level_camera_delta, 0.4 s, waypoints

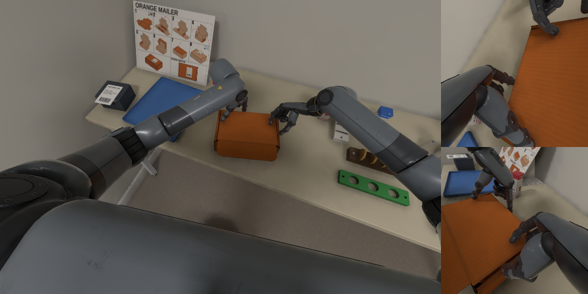R 220 571 419, -38 87 -31, -45 12 89, 24, tips 17 18 124, 26 74 125, 6 44 75, -13 41 67. L 53 586 496, -21 97 -15, -70 -26 -66, 71, tips 16 13 122, 29 -105 124, 6 -44 75, -13 -40 66. Base. Camera 670, 0 87 50, 100 0 0

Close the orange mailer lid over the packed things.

R499481499500500500499t500500499i500500500m500500500r500500500 L500500500500500500501t500500500i500501500m500500499r500500500
